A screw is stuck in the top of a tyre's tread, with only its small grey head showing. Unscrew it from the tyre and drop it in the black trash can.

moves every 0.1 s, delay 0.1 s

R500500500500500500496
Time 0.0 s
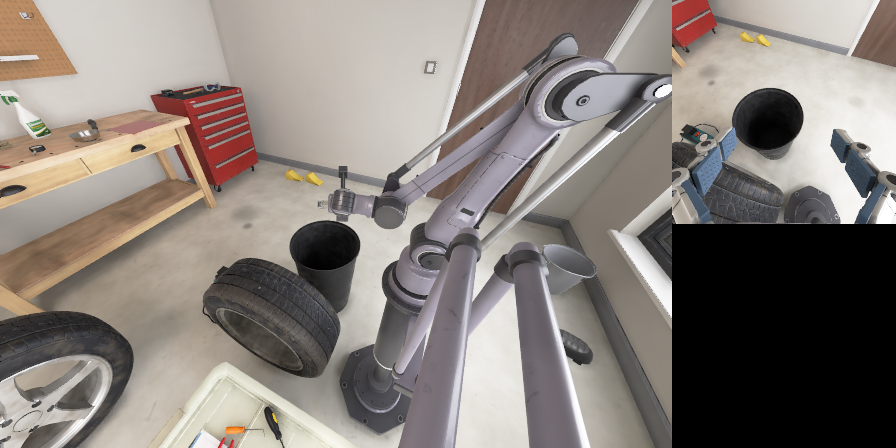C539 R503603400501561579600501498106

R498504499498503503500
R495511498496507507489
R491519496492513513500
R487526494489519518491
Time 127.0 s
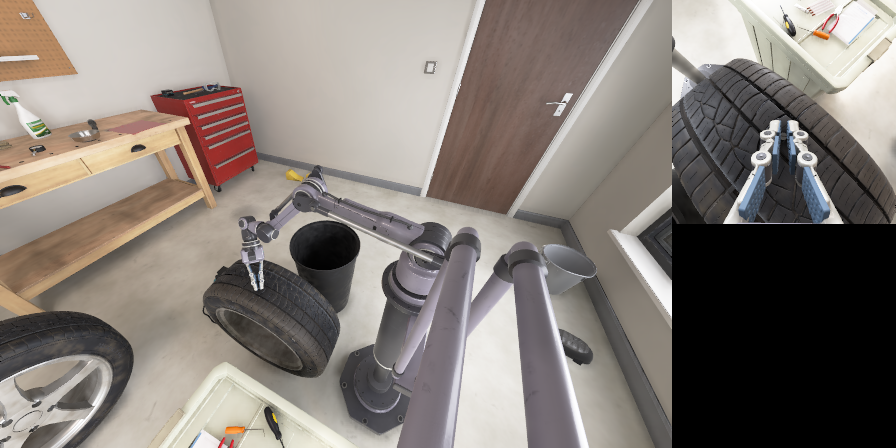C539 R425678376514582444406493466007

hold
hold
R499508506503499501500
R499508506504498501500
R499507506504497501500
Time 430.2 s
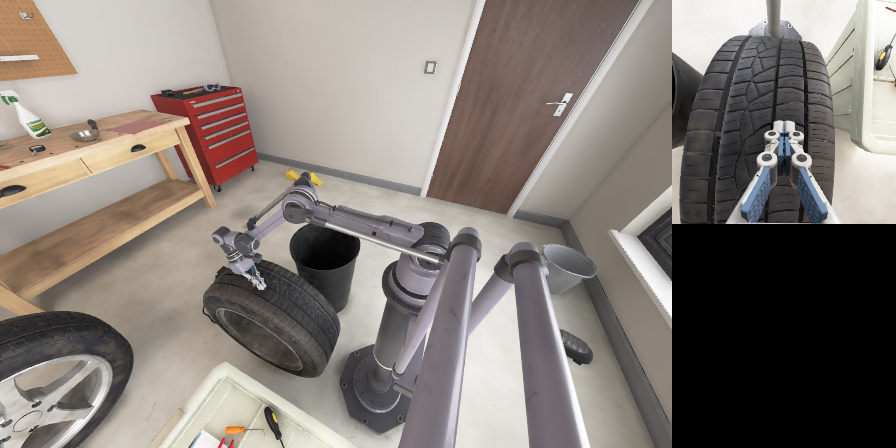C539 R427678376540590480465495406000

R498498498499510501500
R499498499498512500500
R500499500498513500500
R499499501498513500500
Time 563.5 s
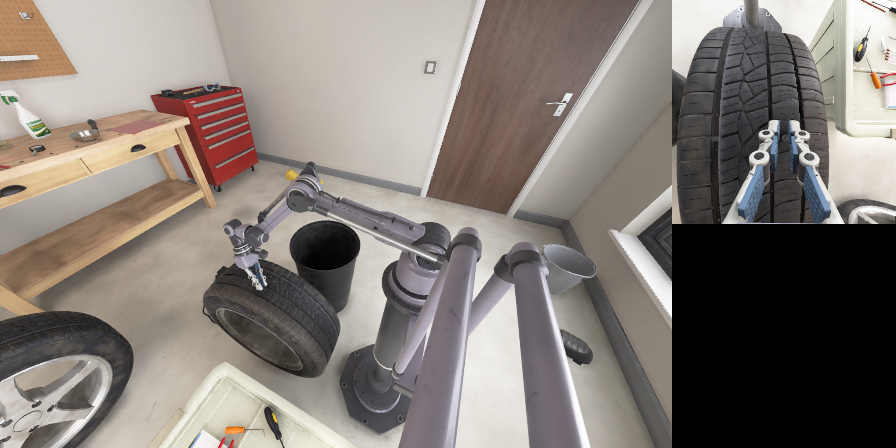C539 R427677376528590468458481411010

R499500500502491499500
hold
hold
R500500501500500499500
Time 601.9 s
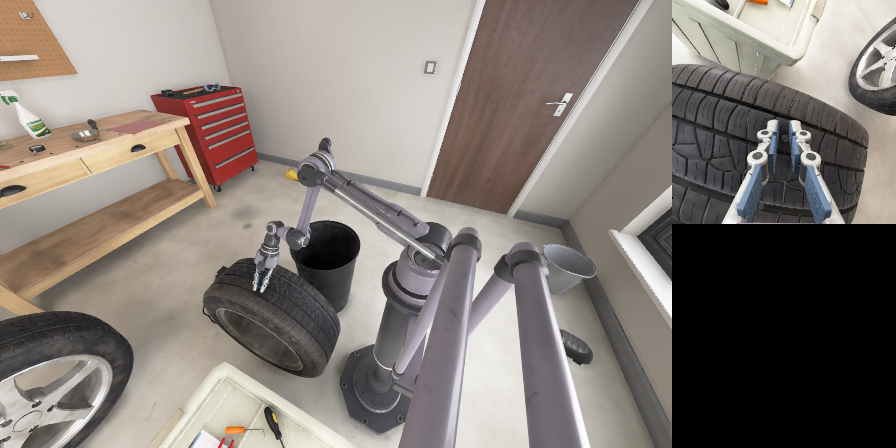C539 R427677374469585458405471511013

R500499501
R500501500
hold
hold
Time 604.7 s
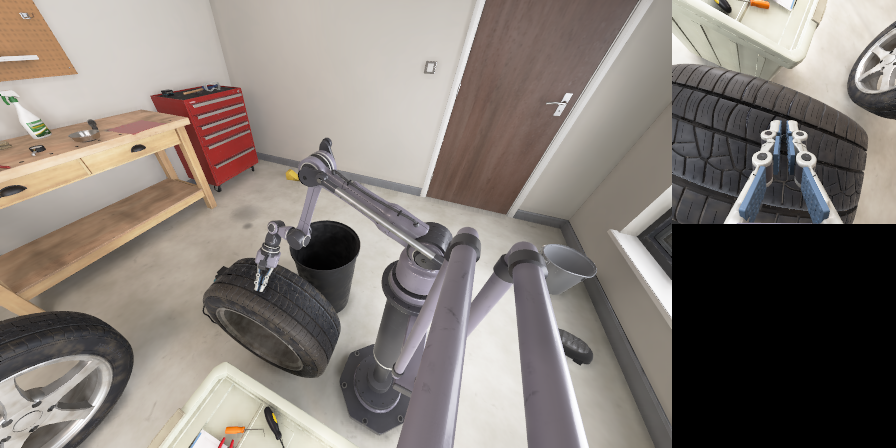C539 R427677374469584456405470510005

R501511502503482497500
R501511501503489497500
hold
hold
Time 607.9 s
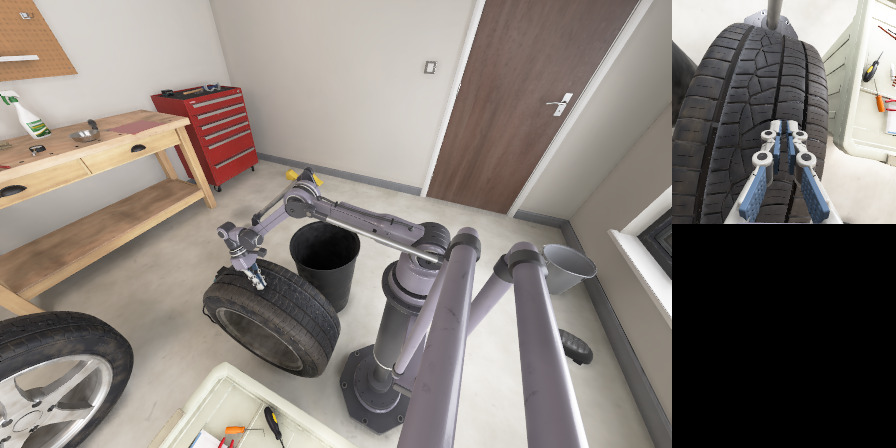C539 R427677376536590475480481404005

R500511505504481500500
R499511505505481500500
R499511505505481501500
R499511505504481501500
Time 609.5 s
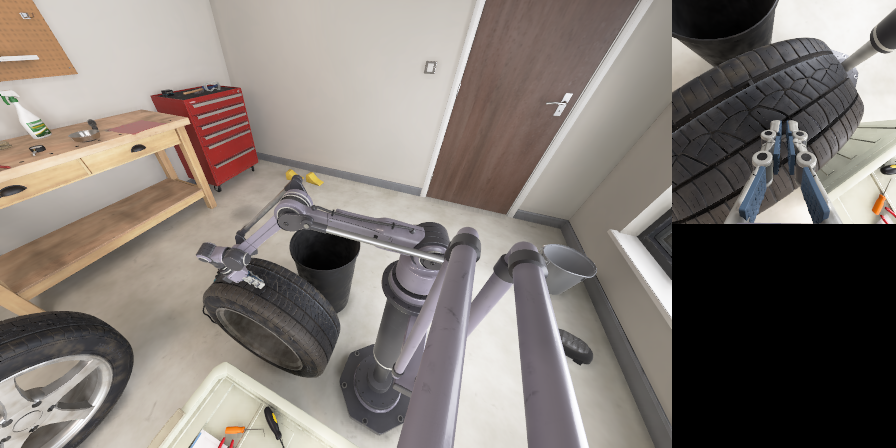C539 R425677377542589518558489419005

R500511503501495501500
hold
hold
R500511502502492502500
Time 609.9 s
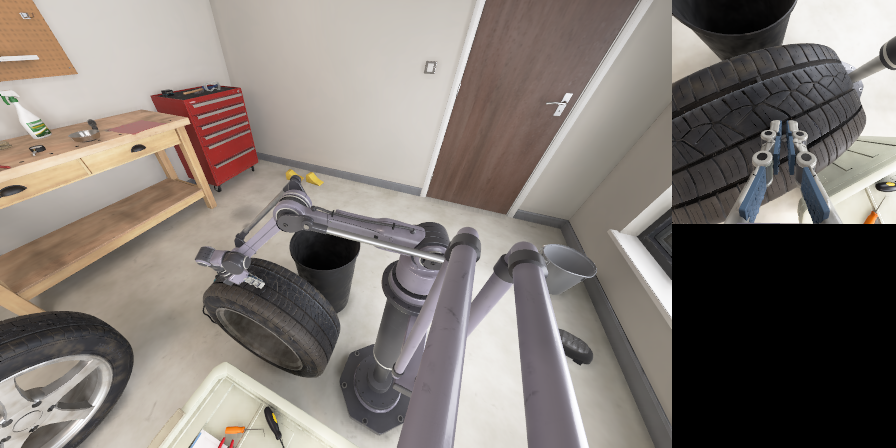C539 R425677377541589522565489425005

R500511502502484501500
R500511501502481501500
R500511502502481500500
R499511502502480500500
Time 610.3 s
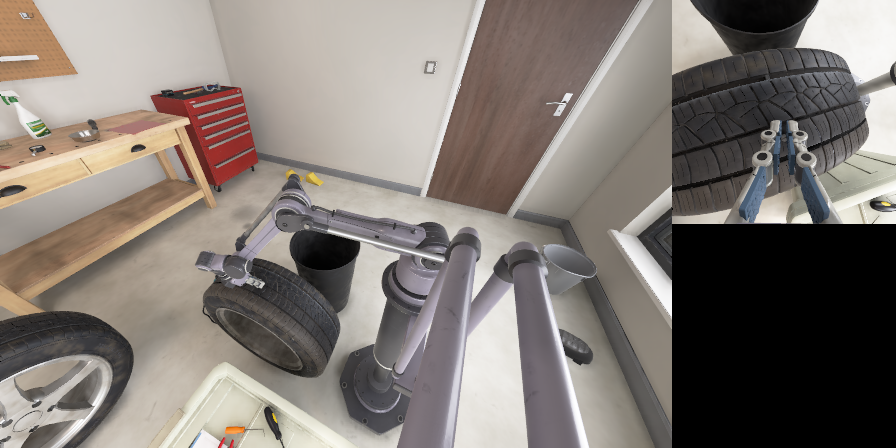C539 R425677377536588531578490438005

R499511502502482500500
R500511502501489501500
R500511502500495501500
hold
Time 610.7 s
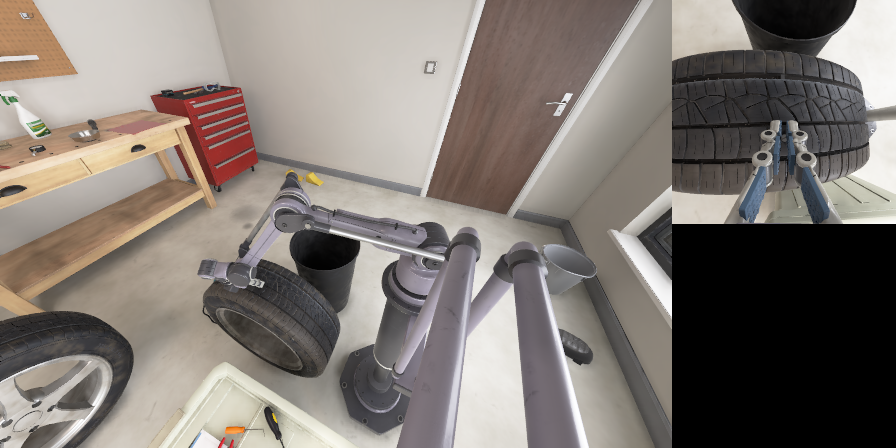C539 R425677377529587541590491457005

hold
R500511501500491501500
R500511501501484501500
R499511501501481501500
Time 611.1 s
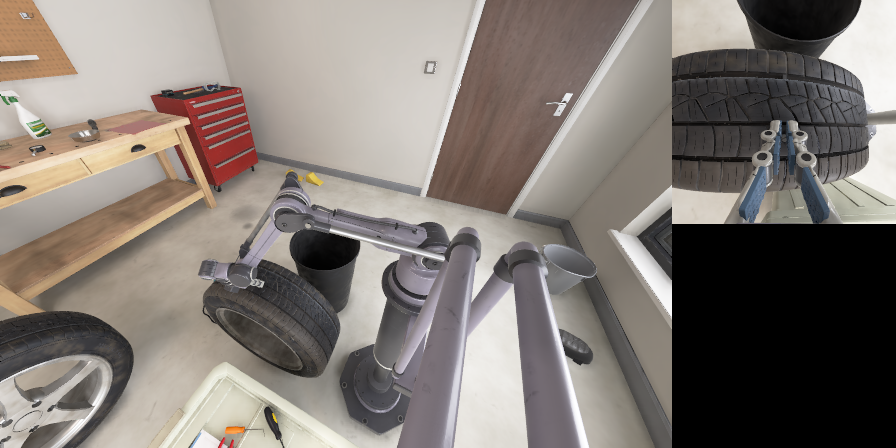C539 R425677377527587543592490462006

R499511501501482500500
R500511501500488500500
hold
R500511501499499501500
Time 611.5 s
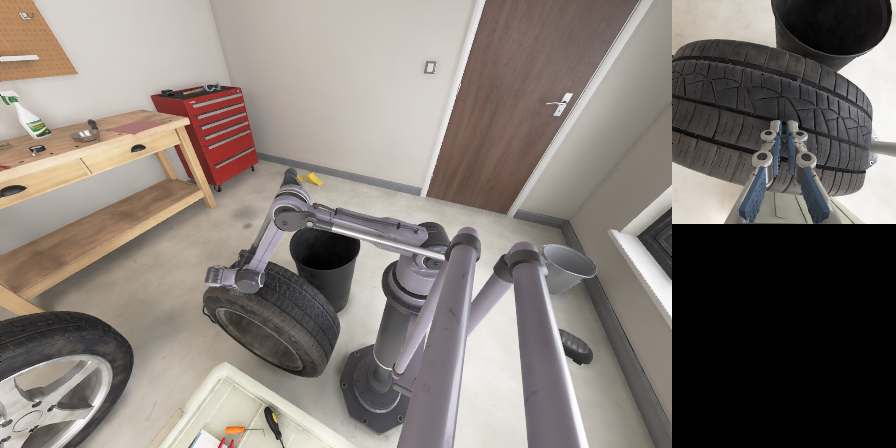C539 R424677377516585550598491484006

hold
R500511501499498501500
R500511501500491500500
R500511500500484500500
R500511500500482500500
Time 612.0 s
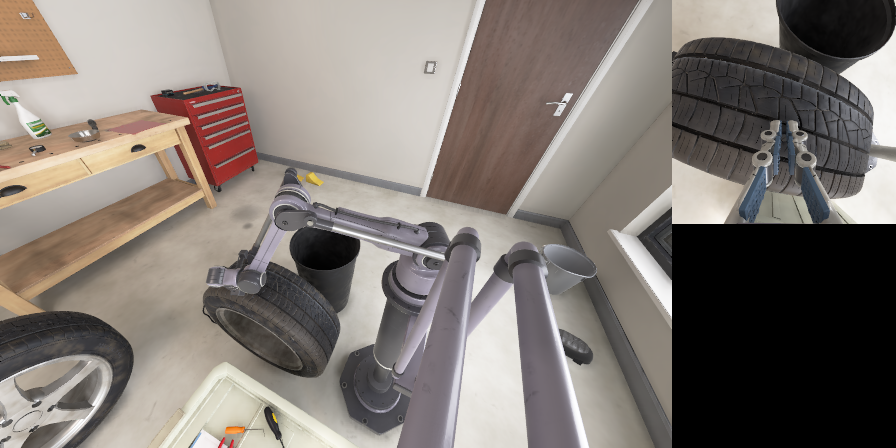C539 R424677377514585551599490489006

R500511500500481500500
R500511500501481499500
R499511500501482499500
R500510501499489500500
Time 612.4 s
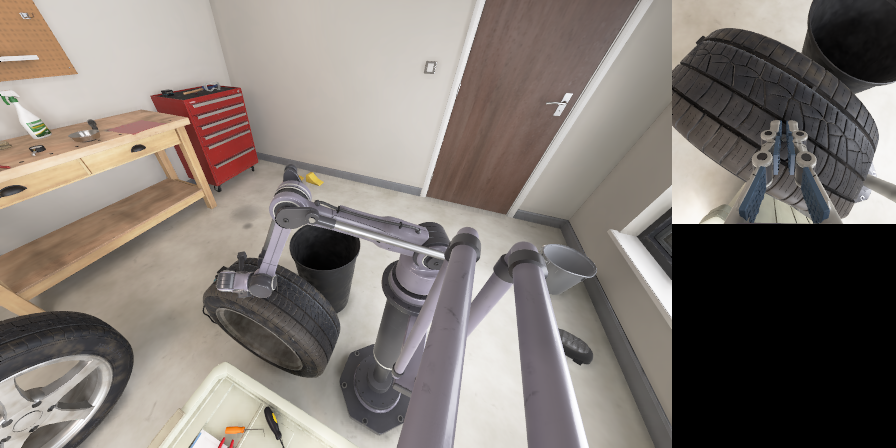C539 R424677376501584555599490513006

R500510501498496500500
hold
R500511501499499500500
hold
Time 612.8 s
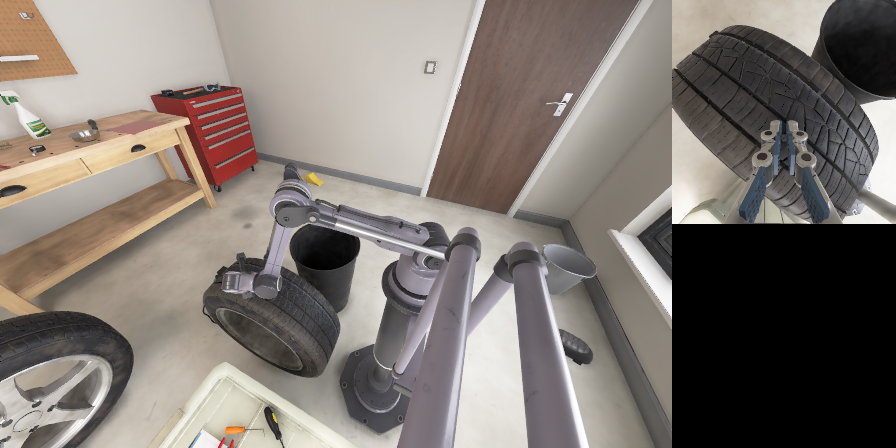C539 R424677376495583555596489525006

R500511501499498500500
R500511501499492500500
R500511501499485499500
R500511501499482499500
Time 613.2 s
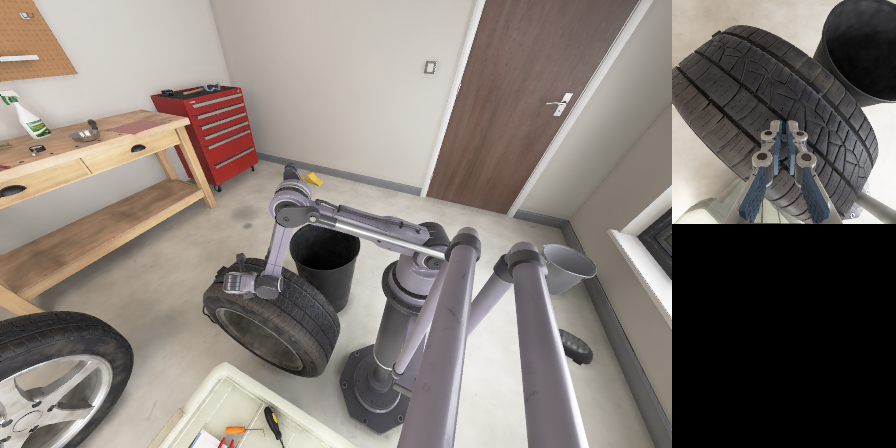C539 R424677376492583556595489530006

R500511501500482499500
R500511501499489499500
hold
hold
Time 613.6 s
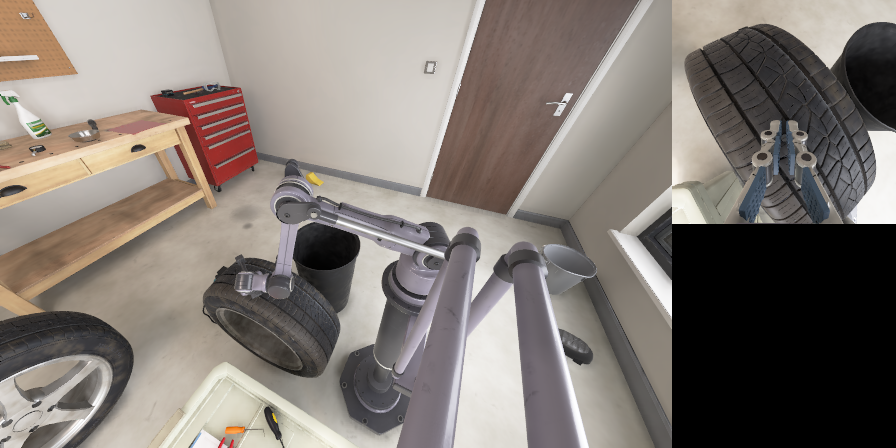C539 R424677376481582554585487551006

R500507501499499499510
R500503500499499500507
R500501500
R500496500499501500500
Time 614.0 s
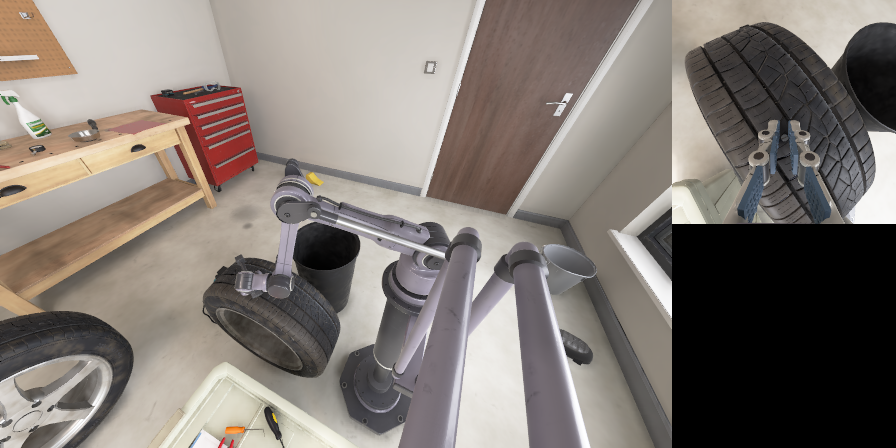C539 R424677376480582553585487551013

R500494499499506500500
R500494500498513500500
R500497501498521501500
R501499501498528501500
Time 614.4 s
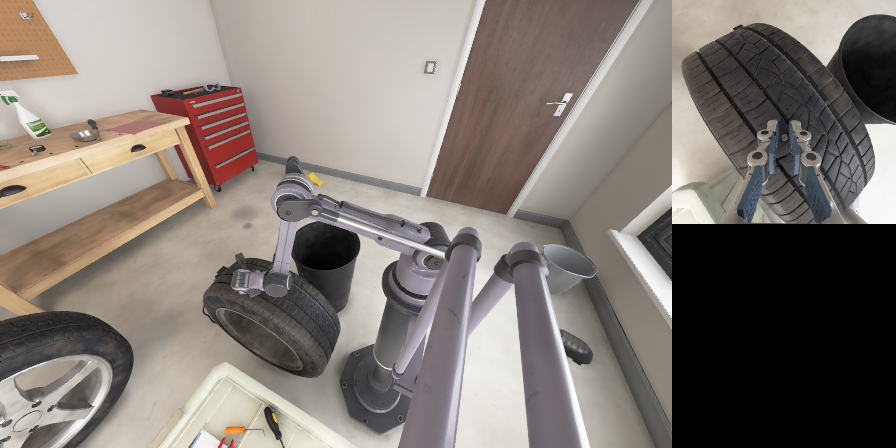C539 R424676376484583553588488546013

R500500501497532501500
R500500501497534502500
R501501502497535502500
R502501502497535501500
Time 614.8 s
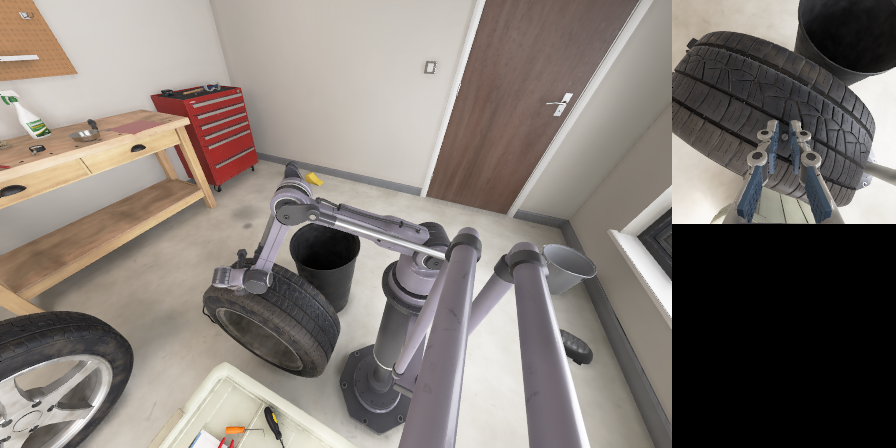C539 R424675376509586551600491498013

R501501501496535501500
R501500501496535502500
R502500501497535502500
R502501501497535501500
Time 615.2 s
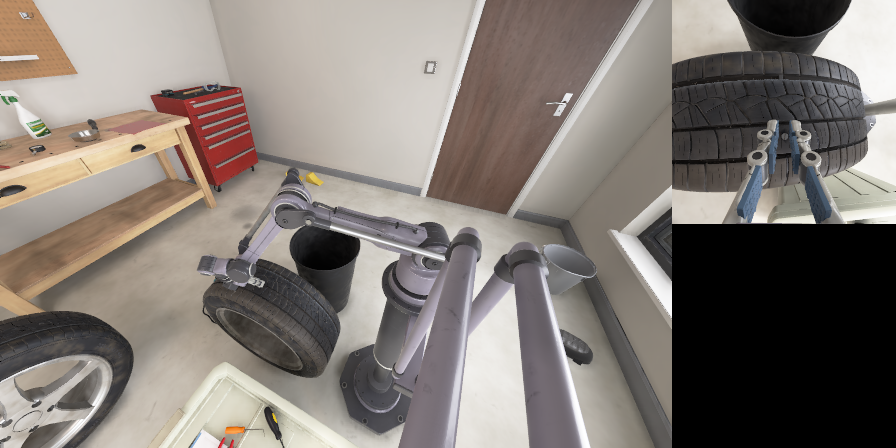C539 R425675377531588535584491447013

R502501500496535501500
R502500501497535502500
R502500500497535502500
R502501500496535501500
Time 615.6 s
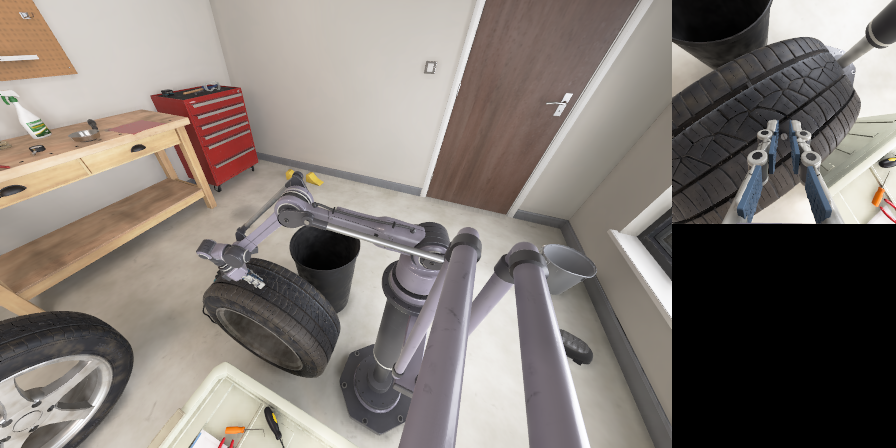C539 R426675377542590511546489412013

R502501499496535501500
R501500499497535502500
R501500499497535502500
R502500499496535502500
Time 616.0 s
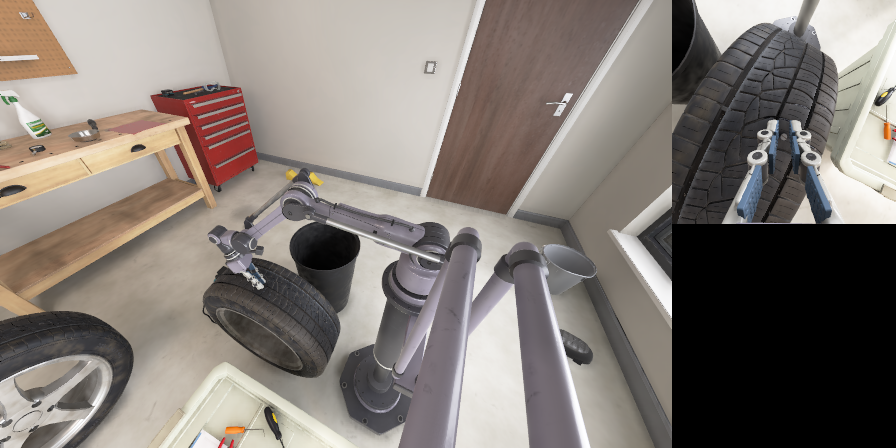C539 R427675377539591483494484401013

R502500499496535502500
R501500499496535501500
R500500498497535501500
R501501498497535502500
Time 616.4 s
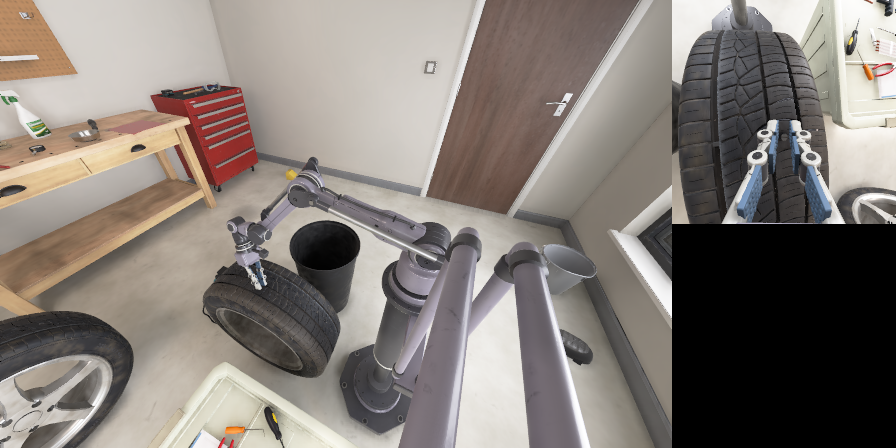C539 R427675376522590462445479419013

R501500498497532502500
R500500499497528501500
R500501499498520501500
R500501499498513501500
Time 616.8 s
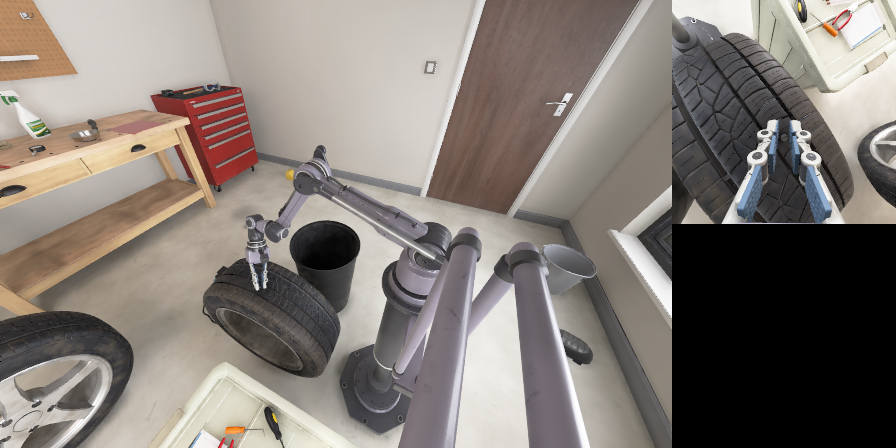C539 R427675375498588453414475455013

R500502500499507500500
R500503501
R500502500
hold
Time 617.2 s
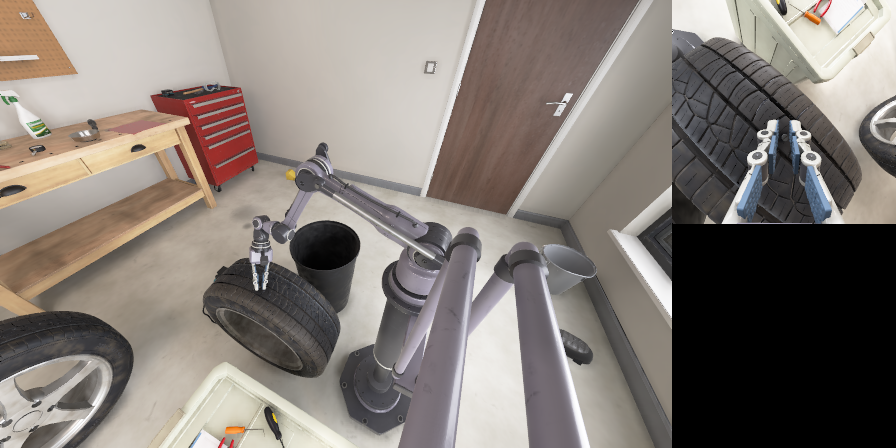C539 R427676375492587452409473467013

hold
R500499500500501500500
hold
R500499500500501500500
hold
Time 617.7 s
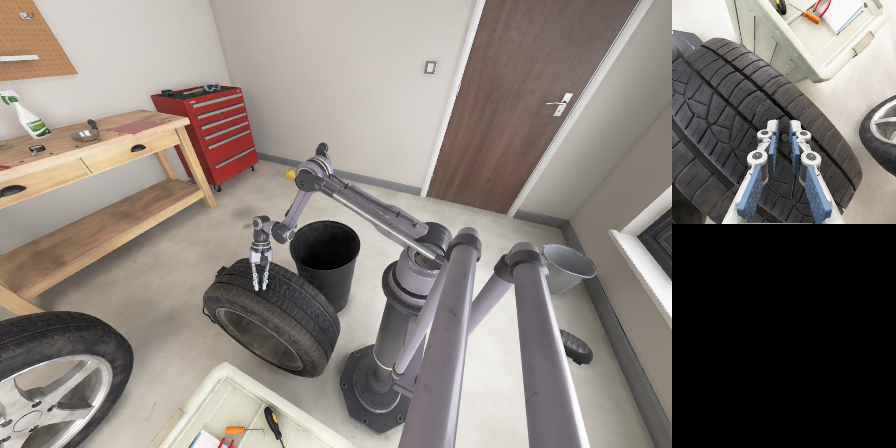C539 R427676375491587452409473468013

hold
hold
R500500500500500500496
hold
hold
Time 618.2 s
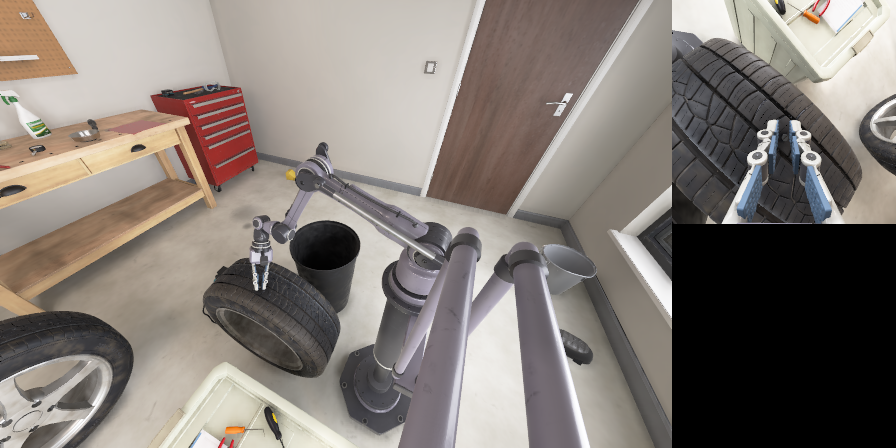C539 R427676375491587452409473468013

hold
R500501500
R499503500
R500505501
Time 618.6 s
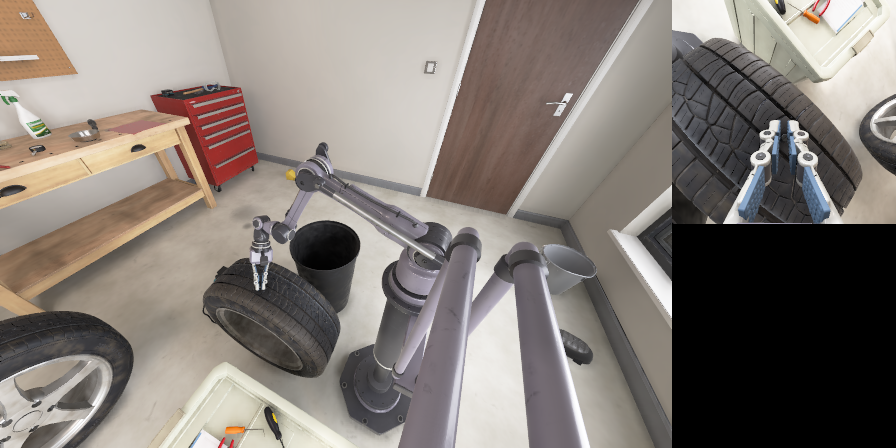C539 R427676375491587452409473468008

R501506502
hold
hold
R501505503
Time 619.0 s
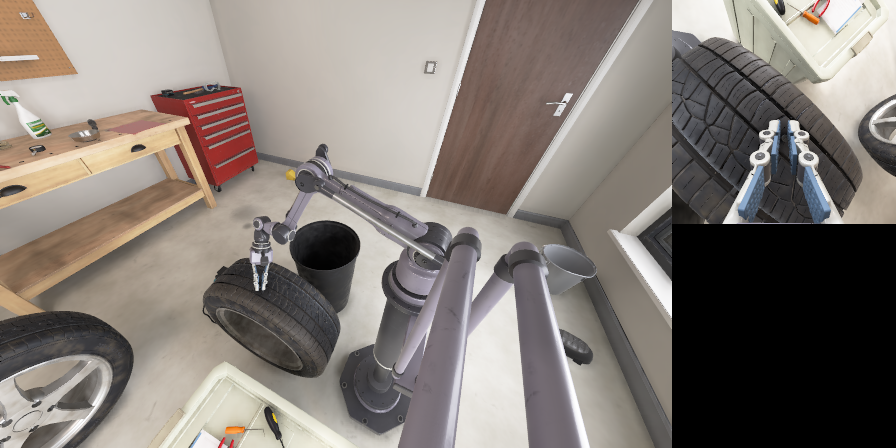C539 R427677375491587451409473468009

hold
hold
R501503502501501499504
R501501501
R499498500
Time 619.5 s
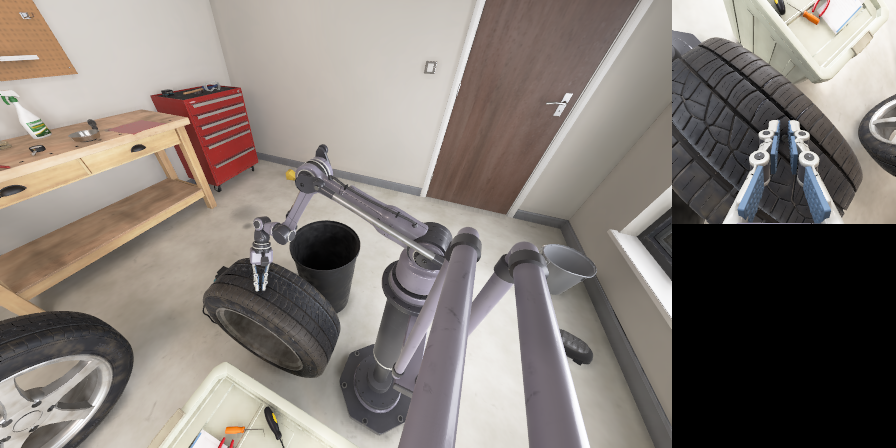C539 R427677375491587451409473468010

R499495500501500500500
R500495500
R501497500
R500500500
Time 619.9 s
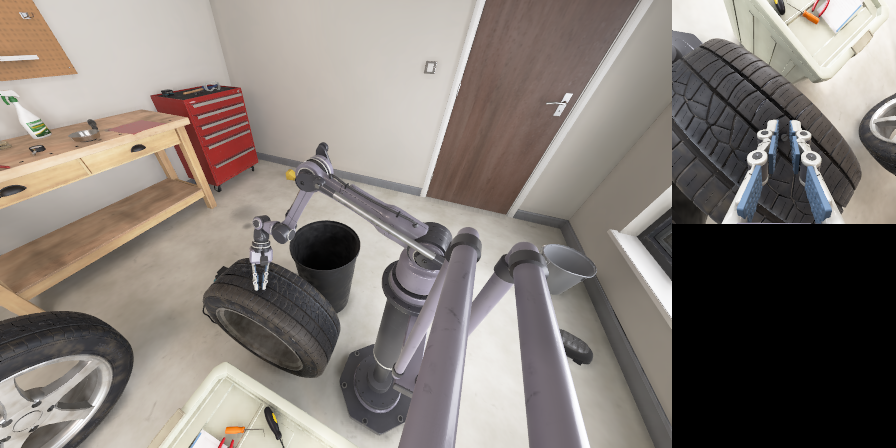C539 R427676375491587452409473468013

hold
R500501500
hold
hold
R500500500500500500496
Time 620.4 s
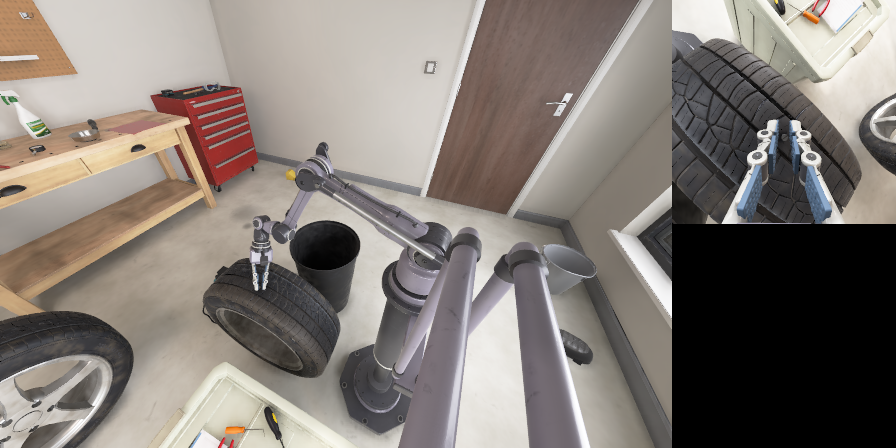C539 R427676375491587452409473468013

hold
hold
hold
R500501500
R500503500
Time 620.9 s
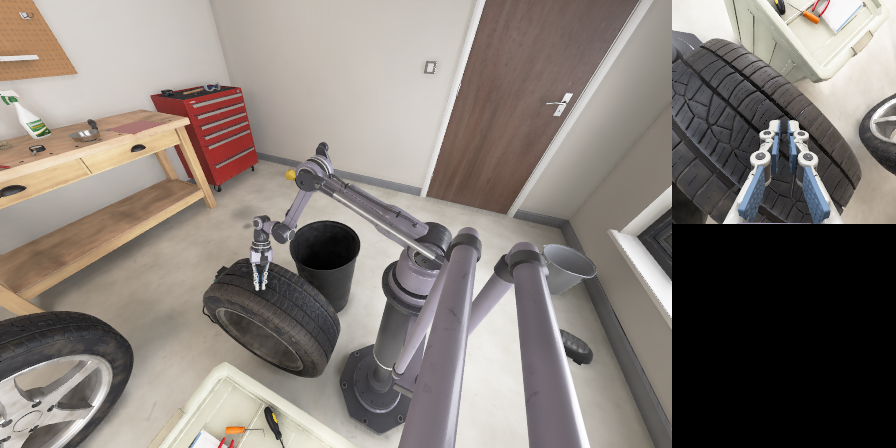C539 R427676375491587452409473468008

R500505501
R501505502
R502506502
hold
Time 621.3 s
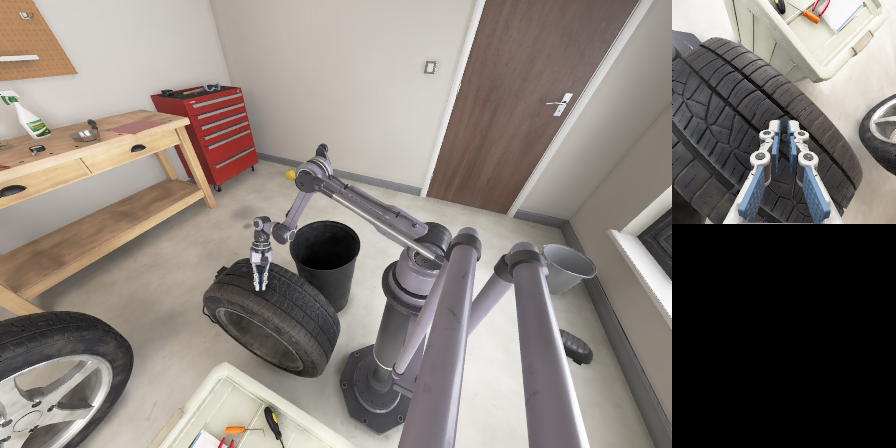C539 R427677375491587452409473468009

hold
R501505502501500499491
hold
hold
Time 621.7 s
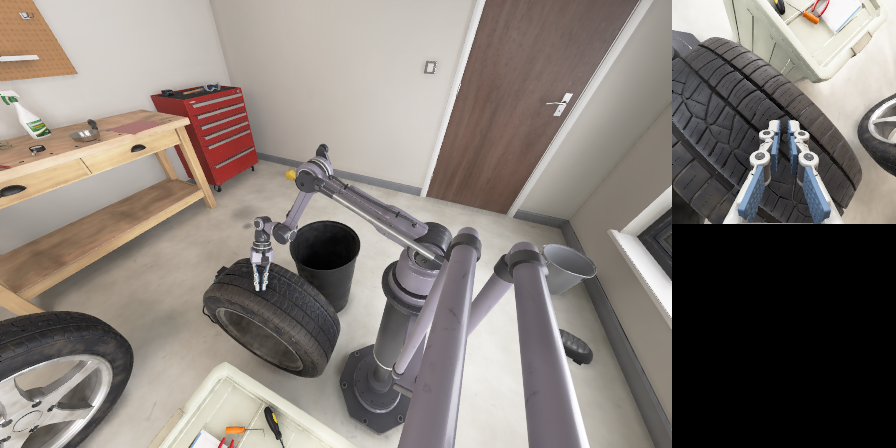C539 R427677375490587451409472468006

hold
R502508503
R502510503
R501512502
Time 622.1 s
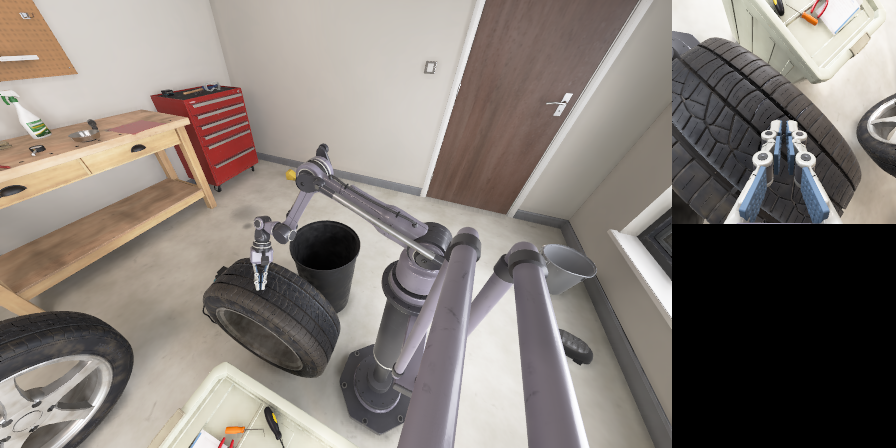C539 R427677375490586451409472468004

hold
hold
R500507501502501499510
R500502501502501499507
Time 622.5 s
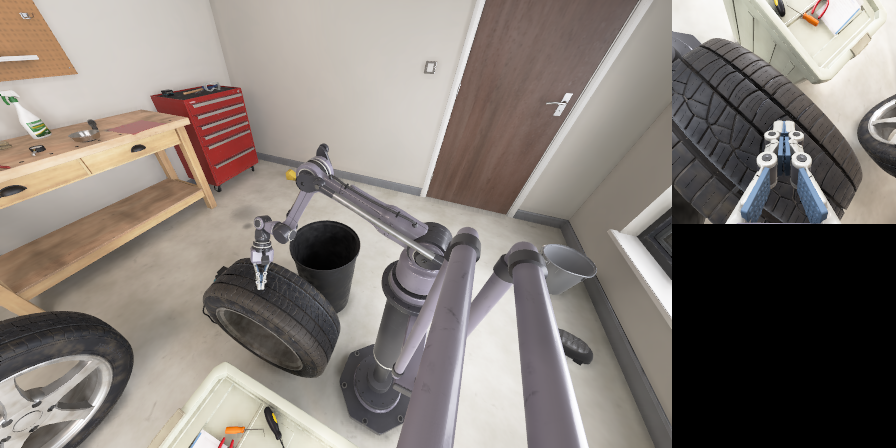C539 R428677375491586451409472468000

R499500500
R500497499
R500497498
R499498498
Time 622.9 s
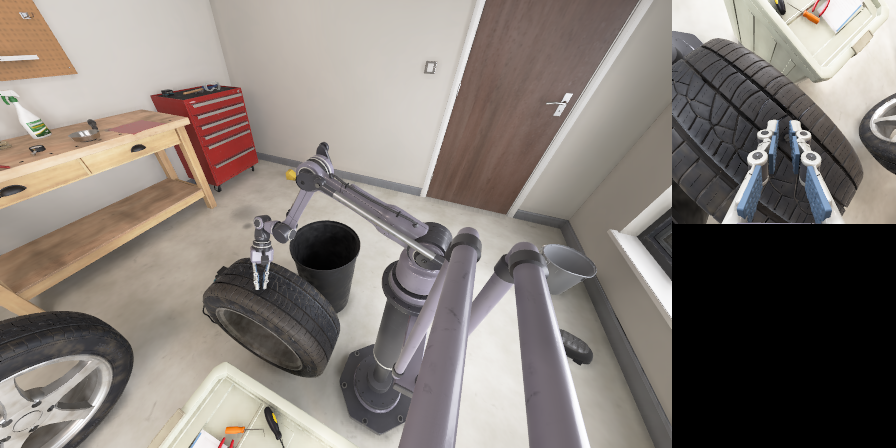C539 R428676376491587452409473469013

R499500499
R499502500
hold
hold
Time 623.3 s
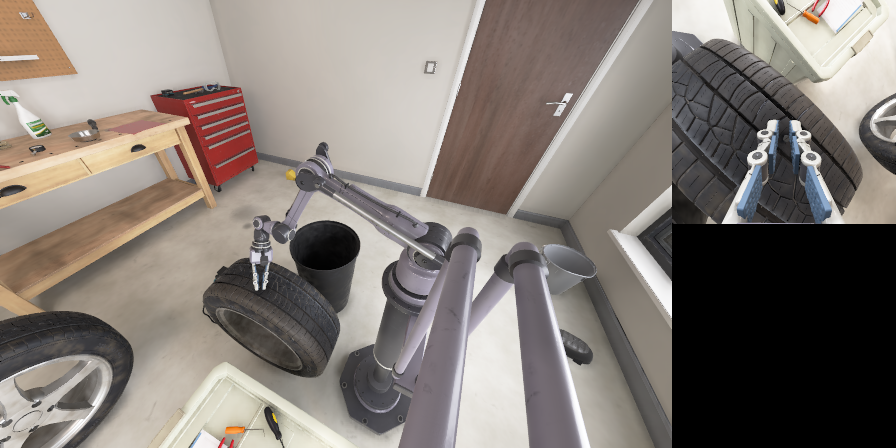C539 R427676375491587452409473469013

hold
R499499501500500501500
hold
R499500501
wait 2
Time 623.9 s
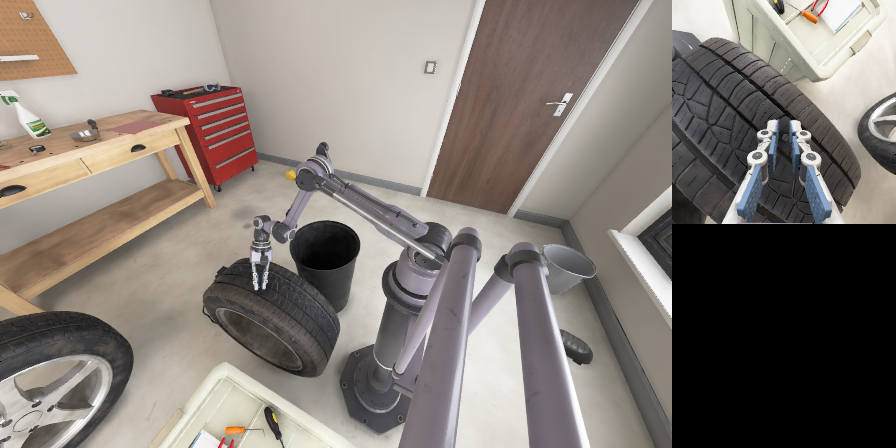C539 R427676375490587452409473468013

hold
R500500500500500500496
hold
hold
hold
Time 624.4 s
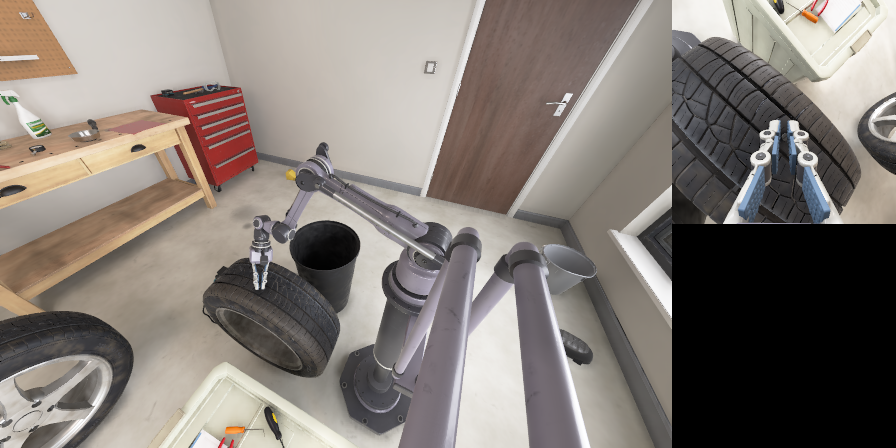C539 R427676375490587452409473469008

R500501500
R500503500
R501505500
R501506502
R501507502
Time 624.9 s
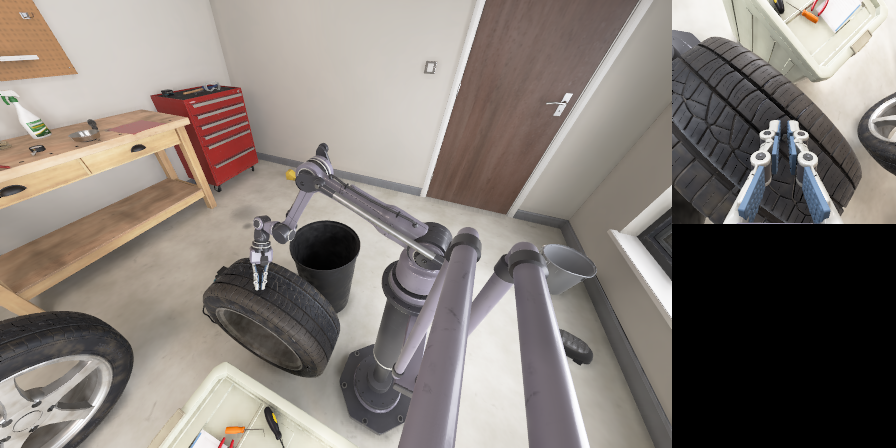C539 R427677375490587452409472469008

R501507502501500500500
hold
hold
hold
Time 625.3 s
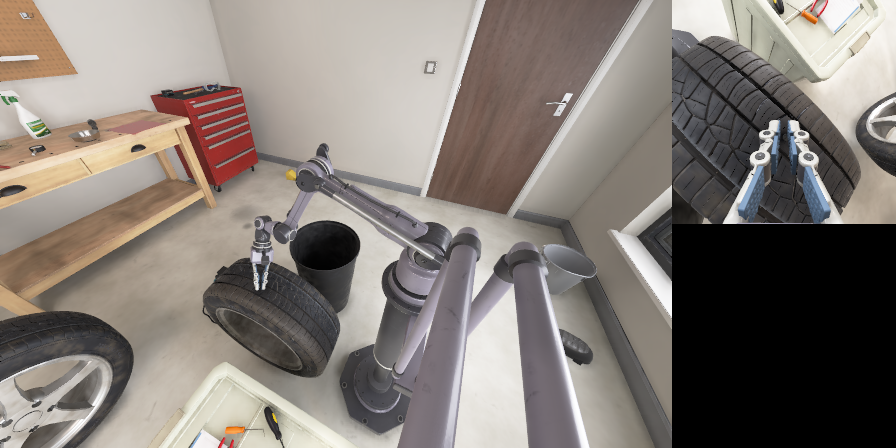C539 R427677376489587451410471468009

R500509502502500499491
hold
hold
R502510502
hold
